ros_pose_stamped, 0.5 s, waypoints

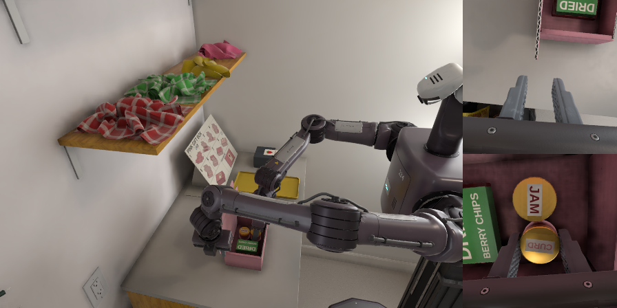R 565 -40 33, 16 0 -99, 3 -100 0, 42. L 650 188 176, 0 -31 -95, -100 -2 1, 28. Base. Camera 433 752 911, 22 -82 -53, -97 -23 -5
right_pose: {position: {x: 0.5647, y: -0.0402, z: 0.0331}, orientation: {x: -0.997, y: -0.013, z: -0.080, w: 0.000}}
right_gripper: {position: 0.0421}
left_pose: {position: {x: 0.6496, y: 0.1877, z: 0.1760}, orientation: {x: 0.707, y: -0.689, z: 0.108, w: 0.112}}
left_gripper: {position: 0.0282}
base: {forward: 0.0000, left: 0.0000, turn_left: 0.000}

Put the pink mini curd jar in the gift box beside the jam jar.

right_pose: {position: {x: 0.5654, y: -0.0418, z: 0.0328}, orientation: {x: -0.997, y: -0.015, z: -0.080, w: 0.002}}
right_gripper: {position: 0.0571}
left_pose: {position: {x: 0.6493, y: 0.1879, z: 0.1761}, orientation: {x: 0.708, y: -0.689, z: 0.107, w: 0.112}}
base: {forward: 0.0000, left: -0.0001, turn_left: -0.001}
